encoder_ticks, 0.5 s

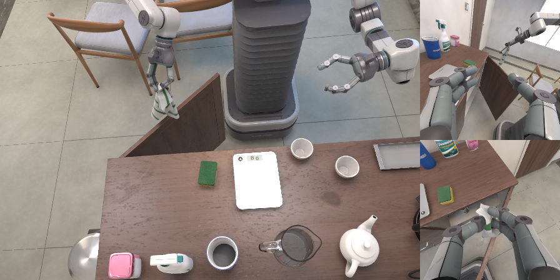R joints 34 102 -39 128 -127 57 -19, 463 -464 1053, 61 -27 -74, -40 -92 0, 0, tips 0 -8 143, 12 4 145, -12 5 145. L joints 22 18 -2 94 -87 84 -144, 528 106 1118, 14 -97 -21, -96 -18 20, 55, tips 0 41 146, 12 -30 147, -12 -30 147. Torso joints 326. Camera 1113 -227 1971, -42 -6 -91, 4 100 -8
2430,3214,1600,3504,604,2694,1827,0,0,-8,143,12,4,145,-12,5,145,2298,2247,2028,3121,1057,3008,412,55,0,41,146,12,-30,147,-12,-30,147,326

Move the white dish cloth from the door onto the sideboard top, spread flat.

2464,3212,1630,3446,928,2543,1298,0,0,10,133,12,-10,138,-12,-10,137,2354,2179,1936,3096,968,2952,426,40,0,30,145,12,-26,146,-12,-26,146,327
